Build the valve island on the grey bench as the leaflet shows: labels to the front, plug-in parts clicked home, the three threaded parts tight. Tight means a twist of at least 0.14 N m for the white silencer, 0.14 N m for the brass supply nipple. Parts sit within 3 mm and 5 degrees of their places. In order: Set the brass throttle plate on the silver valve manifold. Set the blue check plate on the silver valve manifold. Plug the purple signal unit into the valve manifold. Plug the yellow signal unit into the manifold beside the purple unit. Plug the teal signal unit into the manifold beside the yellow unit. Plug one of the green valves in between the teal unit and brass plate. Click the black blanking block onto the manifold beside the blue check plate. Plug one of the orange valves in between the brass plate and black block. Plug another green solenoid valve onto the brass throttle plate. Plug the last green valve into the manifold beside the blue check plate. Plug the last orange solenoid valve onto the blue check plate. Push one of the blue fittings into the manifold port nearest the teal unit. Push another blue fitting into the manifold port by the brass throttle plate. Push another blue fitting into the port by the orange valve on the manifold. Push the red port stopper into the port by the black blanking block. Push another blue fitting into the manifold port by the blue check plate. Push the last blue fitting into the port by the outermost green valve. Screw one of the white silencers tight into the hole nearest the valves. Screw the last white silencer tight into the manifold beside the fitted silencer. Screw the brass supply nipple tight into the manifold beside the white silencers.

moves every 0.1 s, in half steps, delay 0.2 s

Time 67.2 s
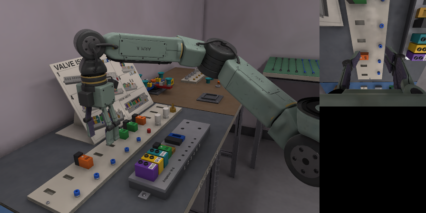C523 R452583393501600499589499454066e534538421

R468526492
R485522497
R496514500
hold
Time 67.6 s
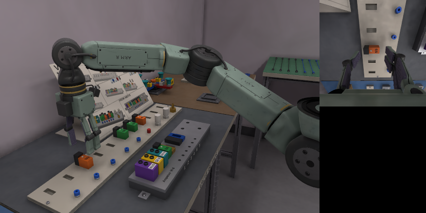C523 R443588390500600500589499454066e528541417

hold
hold
R500514500
R500528500500500500497
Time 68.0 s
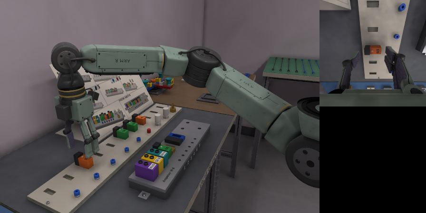C523 R443589390500600500589500454066e528541418

R500532500
R500526500500500500496
R500516500
R500508500
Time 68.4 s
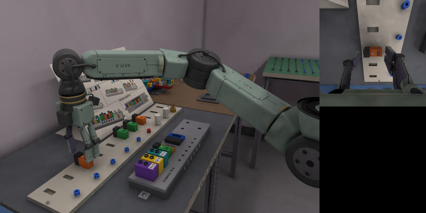C523 R443594390500600500589500454063e528543419

hold
hold
R500500500500498500480
hold
